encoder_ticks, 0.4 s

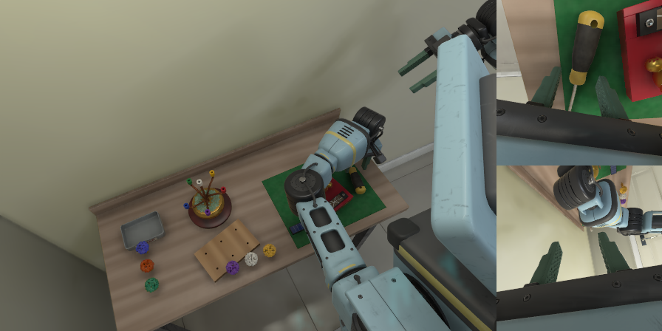R joints 104 39 -38 101 -76 89 -17, 508 -129 1180, 14 73 -66, -98 18 -1, 52. L joints 101 0 -85 70 -101 93 -124, 494 -49 832, -12 4 -99, 24 97 1, 50. Torso joints 408. Base. Camera 86 445 1769, 51 -15 -84, -38 -92 -7
3227,2491,1618,3197,1184,3060,1852,52,3195,2045,1080,2840,902,3111,633,50,408,0,0,2048

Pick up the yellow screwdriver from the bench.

3227,2491,1618,3197,1184,3060,1852,52,3170,2045,1063,2834,886,3087,630,50,408,0,0,2048
